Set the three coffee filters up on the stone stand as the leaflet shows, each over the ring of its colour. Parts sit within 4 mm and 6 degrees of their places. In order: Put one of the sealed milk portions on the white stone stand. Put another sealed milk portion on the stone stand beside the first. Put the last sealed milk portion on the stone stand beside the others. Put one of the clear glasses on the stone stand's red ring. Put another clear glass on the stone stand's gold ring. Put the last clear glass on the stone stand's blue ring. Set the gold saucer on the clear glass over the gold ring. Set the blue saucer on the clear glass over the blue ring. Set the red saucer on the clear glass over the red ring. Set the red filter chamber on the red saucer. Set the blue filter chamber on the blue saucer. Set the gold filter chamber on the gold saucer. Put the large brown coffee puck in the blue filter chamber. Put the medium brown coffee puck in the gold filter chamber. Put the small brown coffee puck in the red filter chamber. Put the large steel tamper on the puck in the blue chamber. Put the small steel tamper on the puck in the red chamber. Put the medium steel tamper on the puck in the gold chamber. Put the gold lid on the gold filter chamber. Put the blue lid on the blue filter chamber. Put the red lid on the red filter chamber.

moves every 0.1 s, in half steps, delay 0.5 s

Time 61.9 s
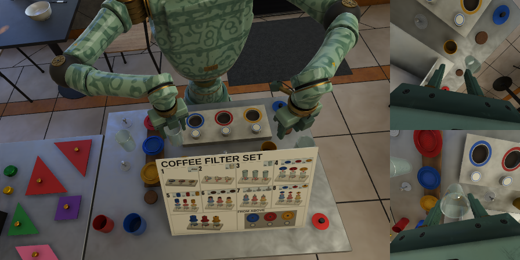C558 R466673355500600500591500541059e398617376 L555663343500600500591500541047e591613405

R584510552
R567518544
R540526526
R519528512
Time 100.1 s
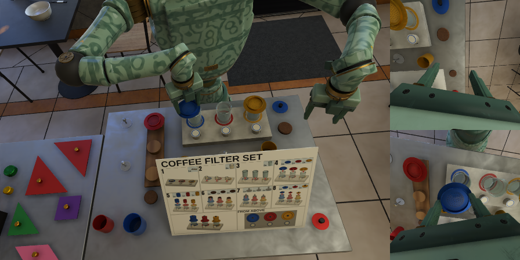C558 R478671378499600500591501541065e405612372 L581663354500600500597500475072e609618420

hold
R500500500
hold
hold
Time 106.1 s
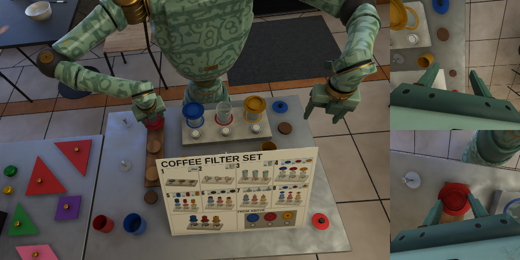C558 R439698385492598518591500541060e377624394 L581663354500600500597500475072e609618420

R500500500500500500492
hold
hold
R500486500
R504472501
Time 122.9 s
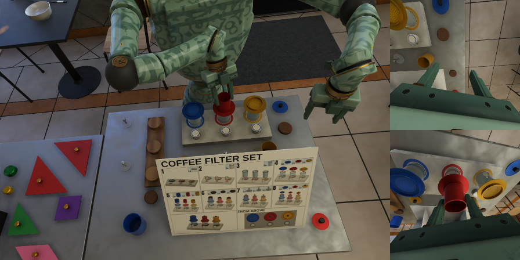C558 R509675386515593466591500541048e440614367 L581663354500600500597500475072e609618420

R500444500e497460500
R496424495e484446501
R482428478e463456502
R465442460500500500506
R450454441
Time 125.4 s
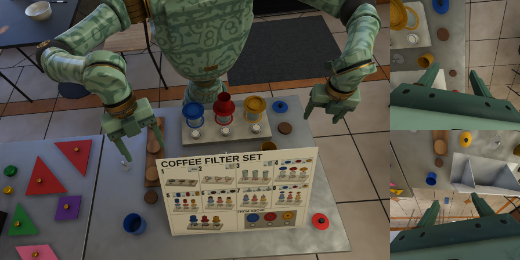C558 R454634316516593467591499542076e393607379 L581663354500600500597500475072e609618420

R466596459
R466596459
R468596460
R473592464
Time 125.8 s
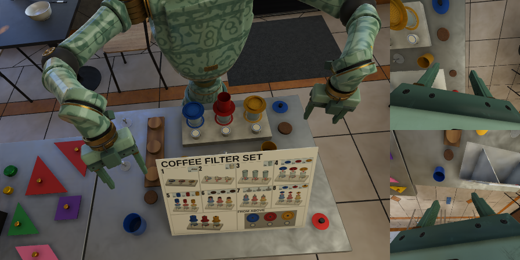C558 R443644302516593467591499542076e394613378 L581663354500600500597500475072e609618420

R479586471
R488564483
R498542493
R501522498
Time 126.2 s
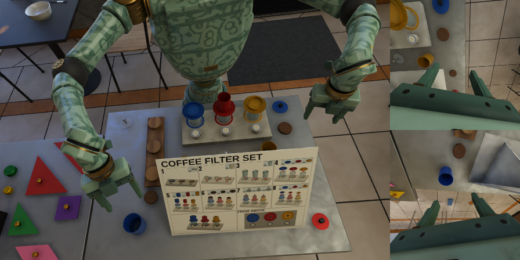C558 R436665293516593467591499542076e397622377 L581663354500600500597500475072e609618420

hold
hold
R502500501
hold
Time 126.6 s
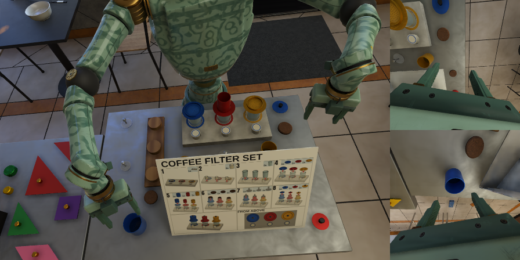C558 R431682287516593467591499542076e403629375 L581663354500600500597500475072e609618420

hold
hold
R504506501
R508516499
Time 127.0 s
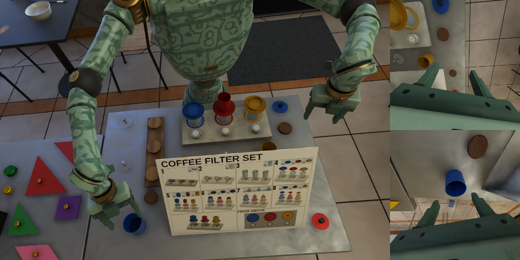C558 R431685286516593466591499541076e403630375 L581663354500600500597500475072e609618420

R508530499
R506542499
R504546501499500502500
R502544501
R499536502
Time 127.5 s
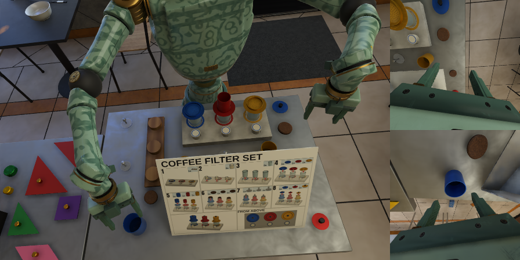C558 R431686286516593466591499541076e404631375 L581663354500600500597500475072e609618420

R500524500500500500490
R500512500
R500504500
hold
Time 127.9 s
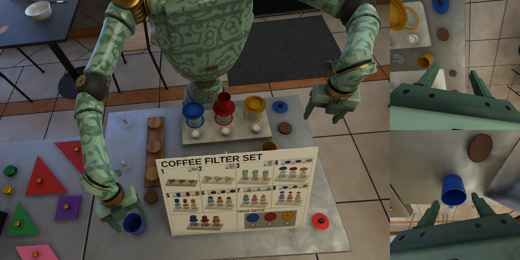C558 R433695286515593466591500541076e407634375 L581663354500600500597500475072e609618420

hold
R499498502500500500487
hold
hold
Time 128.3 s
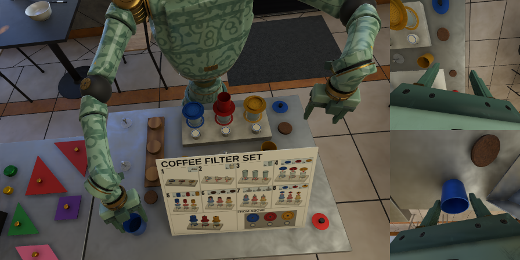C558 R433700286515593466591500541066e409637375 L581663354500600500597500475072e609618420

hold
R502498501500500500493
hold
hold
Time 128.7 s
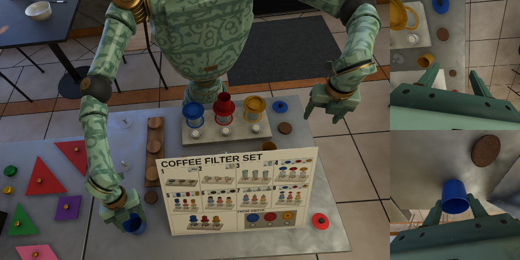C558 R433700286515593466591500541059e409637375 L581663354500600500597500475072e609618420

hold
R499486502
R499470507
R502456524500492500500
R504448546500484500500e432480526
R509450573501476498500e415478541
R515456595501468498500
R519460606501462498500
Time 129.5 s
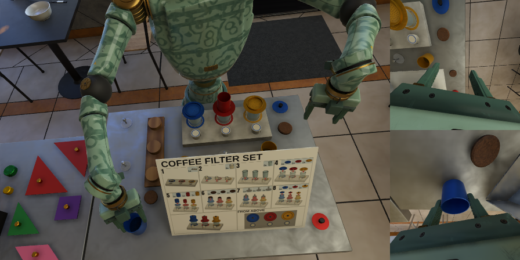C558 R433700286515593466591500541059e409636375 L581663354500600500597500475072e609618420

R523458607503462500500
R527460605503462500500
R533462604503460500500
R537464602503460500500
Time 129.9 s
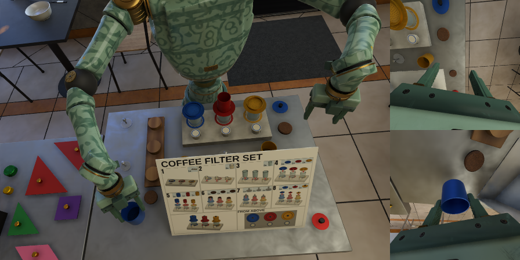C558 R434689295518593467587501550059e396633380 L581663354500600500597500475072e609618420

R541464600503460500500
R545464598501460498500
R549466596501460498500
R553468595503462500500
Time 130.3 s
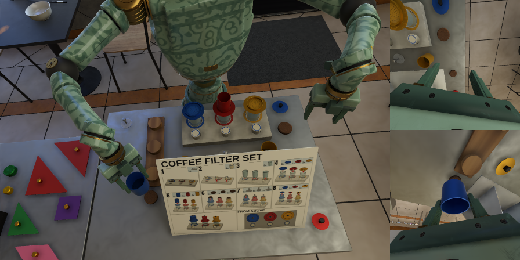C558 R437682314525593472573501568059e381629390 L581663354500600500597500475072e609618420

R556468591503462500500
R560470589503460500500
R564470587501460498500
R569472587501460498500
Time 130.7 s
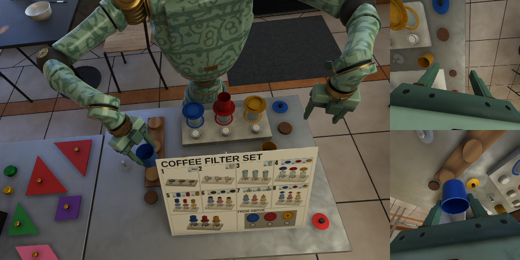C558 R445674335531593480551501586059e374625397 L581663354500600500597500475072e609618420

R573474585501460498500
R577476580503462500500
R576478574503464500500
R566490562500468500500
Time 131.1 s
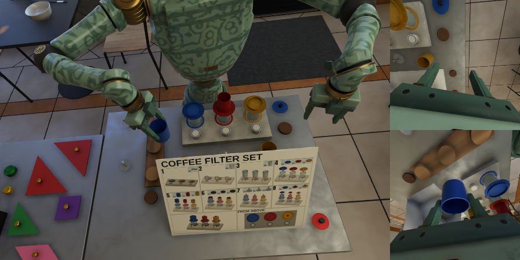C558 R457667357536593491522501598059e374623397 L581663354500600500597500475072e609618420

R552502548500476500500
R531514529501486498500
R515522514
R504518505
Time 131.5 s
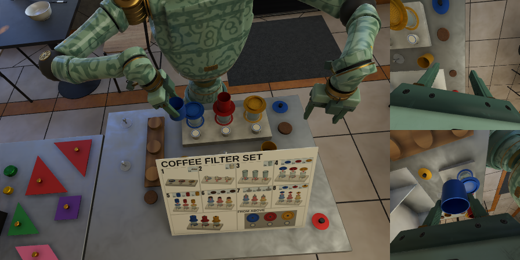C558 R469662373537593501497500600059e381624389 L581663354500600500597500475072e609618420

R499508502
R499502502
hold
R500500500
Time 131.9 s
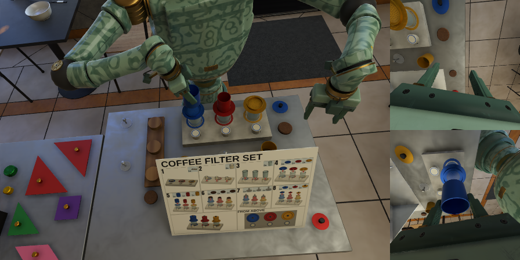C558 R482662385536593509476500597059e391626381 L581663354500600500597500475072e609618420

hold
hold
hold
R496510499
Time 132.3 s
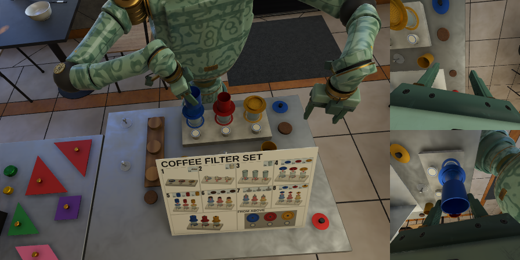C558 R483664386536593509476500597059e391628381 L581663354500600500597500475072e609618420

R491522498500498500500
R491530498
R494528501
R499522502
R499516502
R499514502
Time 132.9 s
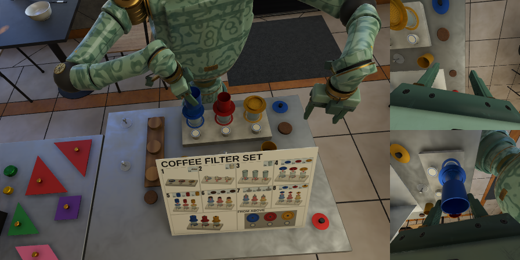C558 R482665385536593509476500597059e391628382 L581663354500600500597500475072e609618420

R500512500
R502510501
R500508503
R499504502
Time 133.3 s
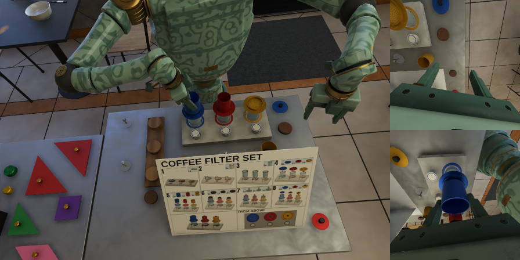C558 R481671385536593510475499597059e390632384 L581663354500600500597500475072e609618420

hold
hold
R500500500499500502513 L488502499
R500498500 L475506496
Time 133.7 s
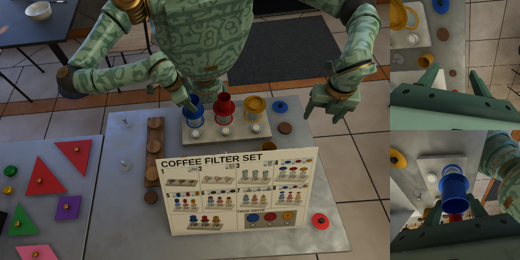C558 R481674385536593510475499597059e390633384 L581663354500600500597500475072e609618420

R500488500 L453514492
R499472502 L434522487500502500500
R500446500 L421530484
R498430496 L414538484498502499497
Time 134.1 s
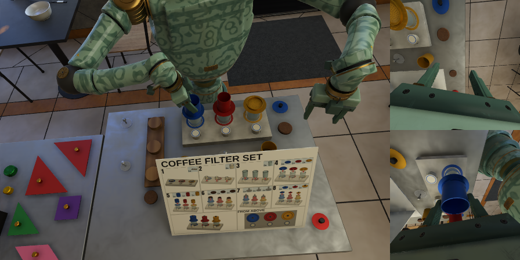C558 R481675385536593510475500597059e390634384 L581663354500600500597500475072e609618420

R491434483499500504500 L411544484498502499497e446532465
R480452464498500509500 L415548485
R464472439497500513500 L430552486499502502500
R451486419497500518500 L447554490
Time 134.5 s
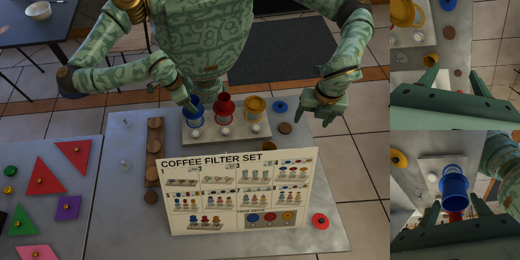C558 R481672385536593509475500597072e390632384 L572666352500600500597500475072e605620416

R446494407496500522500 L469546494
R444502406494500524500 L488532499
R446508407493500522500 L497516500
R446512407493500522500 L500506500
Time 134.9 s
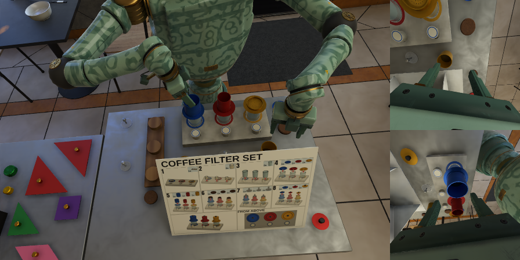C558 R479659381533594508475500597072e390623381 L554675348501600500596500474069e594625408

R447516411493500522500
R453518420494500521500
R466516443495502516500
R479512466495500509500
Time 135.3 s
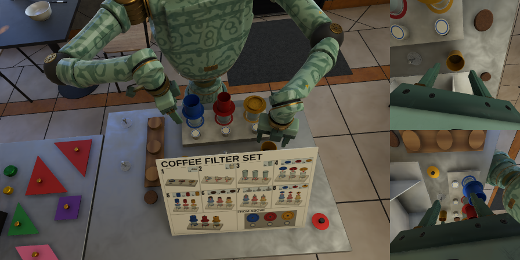C558 R469658362519598506475499597072e390618381 L546685347500600500596500473069e588631406

R489506484496500505500 L500500503
hold
hold
hold
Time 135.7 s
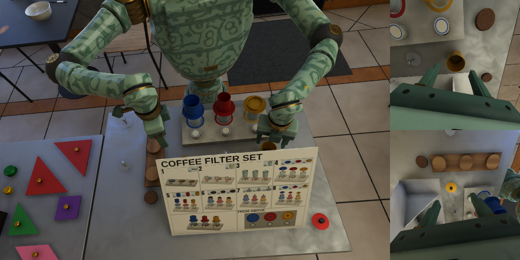C558 R458661344504600502475499597072e393618378 L546686346500600500596500473069e588632406

hold
L502506501
L502516501
L502530501
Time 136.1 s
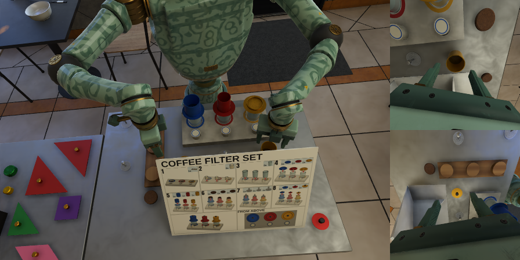C558 R455662339500600500475500597072e395618378 L546686347500600500596500473069e588632406

L500540503
L500544503
L499544502
L500534500
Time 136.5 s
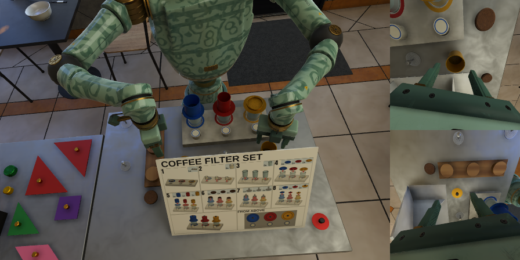C558 R455662339500600500475500597072e395618378 L546686347500600500596500473069e588632406

L500524500500500500491
hold
L499504502
hold
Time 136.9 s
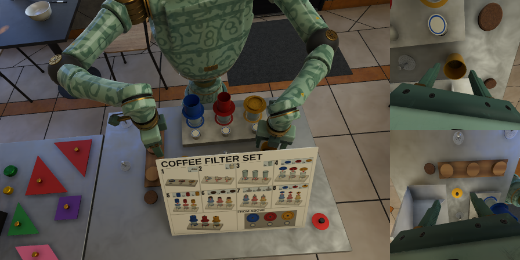C558 R455662339500600500475500597072e395618378 L547696347500600500596500473069e587636407

L500500503500500500487
hold
hold
hold
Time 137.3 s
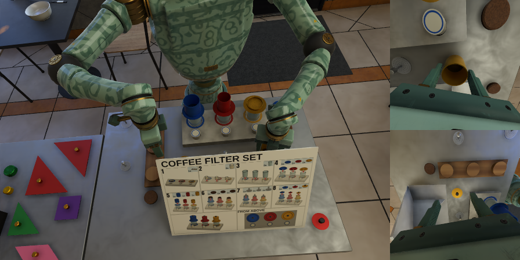C558 R455662339500600500475500597072e395618378 L547700347500600500596500473060e585639407

L500498500500500500493
hold
L500500500500500500504
hold
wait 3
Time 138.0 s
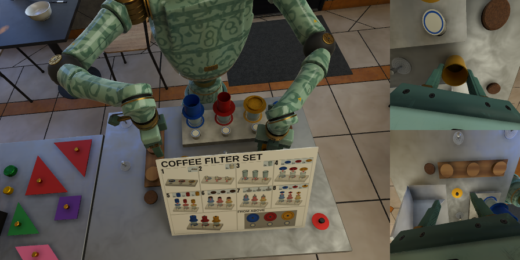C558 R455662339500600500475500597072e395618378 L547700347500600500596500473053e585639408

L499488502
L499472504
L499448514
L496430528
L493420545500500500500
L489418557
L487418566
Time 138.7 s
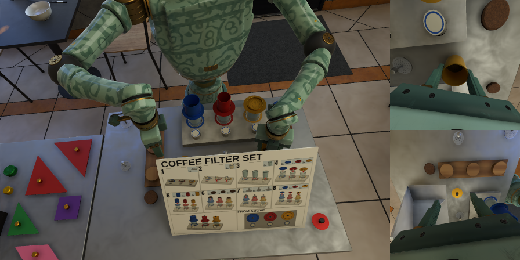C558 R455662339500600500475500597072e395618378 L547699347500600500596500473053e585639407

L487420569
L488426574
L486434580
L484446586e522458514
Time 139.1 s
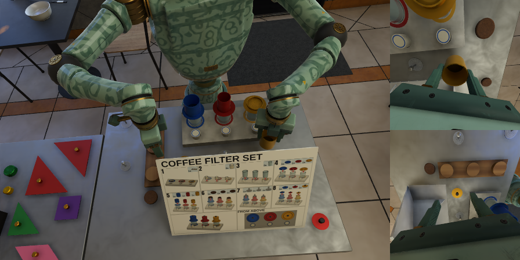C558 R455662339500600500475500597072e395618378 L545684354500600499596500473053e592632408

L485458587
L488476574
L490496555
L493512532
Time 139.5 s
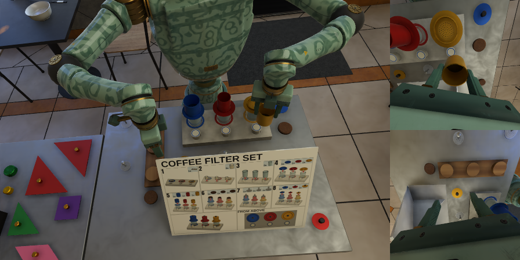C558 R455662339500600500475500597072e395618378 L542668368500600499596500473053e599621411

L497520518
L499516507
L500508503
hold
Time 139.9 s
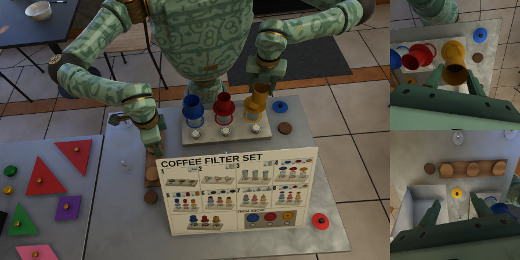C558 R455662339500600500476500597072e395618378 L539661384500600499596500473053e604613415

hold
hold
L500500500
hold
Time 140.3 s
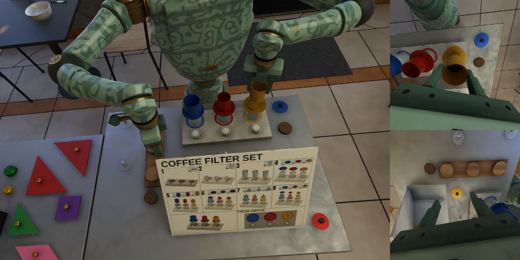C558 R455662339500600500475500597072e395618378 L538665387500600500596500473053e605615415

hold
L499498502
hold
L499500502
L497510500
L497522500
L497528500
L497526500
L499520502
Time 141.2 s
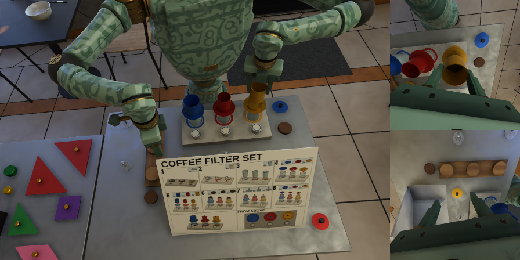C558 R455662339500600500475500597072e395618378 L538665387500600500596500473053e605615415

L500514500e499518502
L502512501
L502512501
L500510500
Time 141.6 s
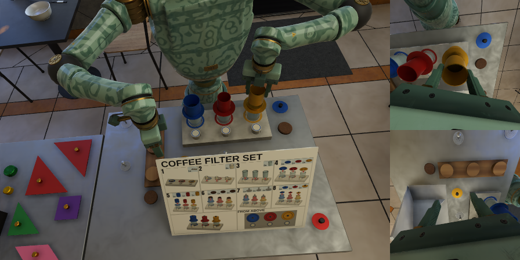C558 R455662339500600500475500597072e395618378 L538670387500600500596500473053e604618415

L499508502
L499504502
hold
hold
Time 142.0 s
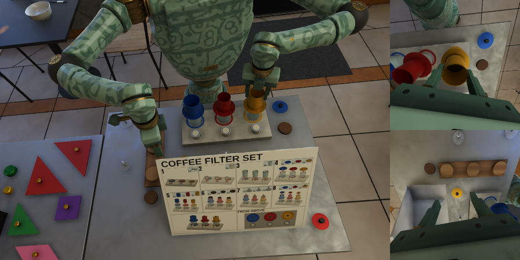C558 R455662339500600500475500597072e395618378 L538673387500600500596500473053e604622416

L500500500500500500513
hold
hold
hold
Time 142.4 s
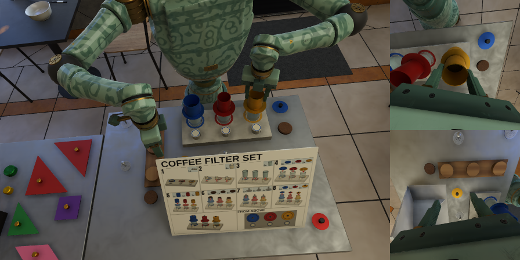C558 R455662339500600500475500597072e395618378 L538675387500600500596500473053e604623416

L500496503
L500484503
L500466500
L503442500
L508426496
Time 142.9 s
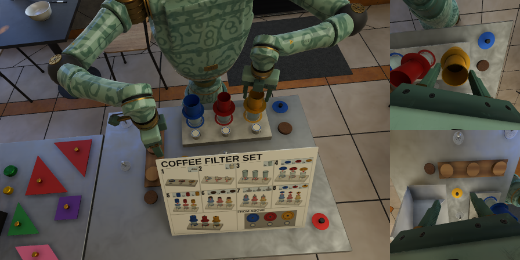C558 R455662339500600500475500597072e395618378 L538675387500600500596500473066e604623416

L527438488
L550466478e521486522
L575494465e533512533
L588516459500500500503e535526537
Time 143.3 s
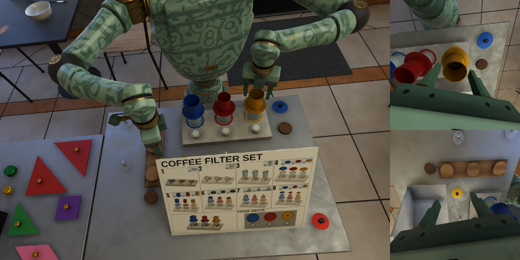C558 R455662339500600500475500597072e395618378 L538670387500600500596500473066e604620415

L577548463e527546534
L558576474
L546596480
L539604482
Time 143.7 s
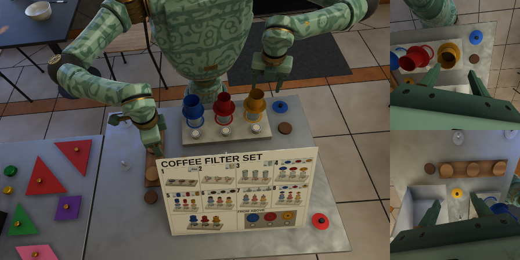C558 R455662339500600500476500597072e395618378 L545660384500600500596500473066e607612418

L533604483
L528598486
L518574493
L506550499
